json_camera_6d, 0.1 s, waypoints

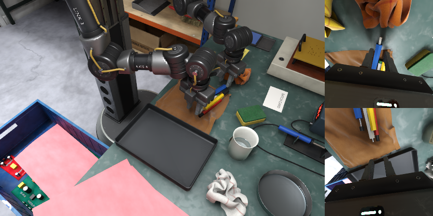R 112 1 817, 0 61 79, 71 56 -43, 28. L 262 -112 955, 1 61 79, 60 63 -49, 31. Base. Camera 741, 0 -61 -79
{"right": {"position": [0.112, 0.001, 0.817], "rotation": [0.704, -0.562, 0.433, 0.710, 0.557, -0.431], "gripper": 0.028}, "left": {"position": [0.262, -0.112, 0.955], "rotation": [0.797, -0.482, 0.364, 0.604, 0.631, -0.487], "gripper": 0.031}, "base": [0.000, 0.000, 0.000]}

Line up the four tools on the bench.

{"right": {"position": [0.112, 0.001, 0.818], "rotation": [0.696, -0.569, 0.438, 0.718, 0.550, -0.426], "gripper": 0.028}, "left": {"position": [0.266, -0.111, 0.961], "rotation": [0.797, -0.494, 0.347, 0.603, 0.629, -0.490], "gripper": 0.028}, "base": [0.000, 0.000, 0.000]}
